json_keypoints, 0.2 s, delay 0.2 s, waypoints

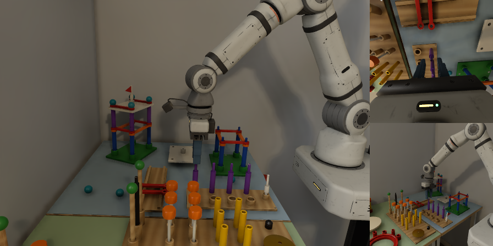R 547 140 114, 0 0 -100, 3 -100 0, 30. Camera 585 856 433, 0 -96 -29, -100 -1 4
{"arm": {"points": [547.5, 140.5, 234.3, 546.7, 165.1, 114.3, 548.1, 115.4, 114.4]}}

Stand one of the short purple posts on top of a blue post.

{"arm": {"points": [547.7, 139.6, 176.1, 546.6, 164.7, 56.2, 547.6, 115.0, 56.0]}}
